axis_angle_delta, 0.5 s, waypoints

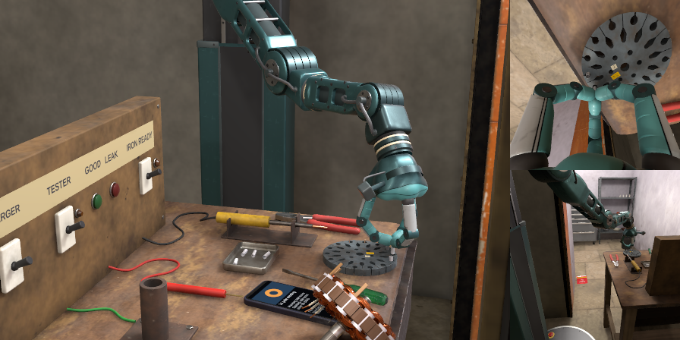R 498 443 28, 0 0 -100, -82 -57 0, 1, tips 0 -8 136, 8 4 136, -8 4 136. Camera 1636 536 494, -92 -27 -28, -28 96 0

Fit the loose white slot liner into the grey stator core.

position: 0.0 0.1 -0.8; gripper: 0.0; thumb: 0.0 0.2 -0.1; index: -0.4 -0.2 -0.2; middle: 0.4 -0.2 -0.2
